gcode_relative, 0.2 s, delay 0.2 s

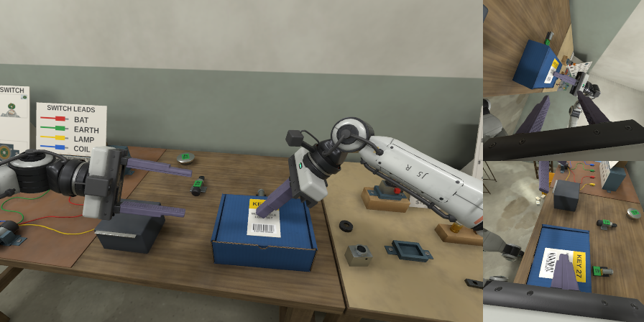R 539 17 926, -2 58 -81, 100 4 0, 0. L 475 179 1020, 21 -95 -25, 51 -12 85, 70. Base. Camera 158 13 1323, 82 12 -56, 15 -99 0

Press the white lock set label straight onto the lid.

T1 G91 G1 X0.2 Y0.1 Z0.9
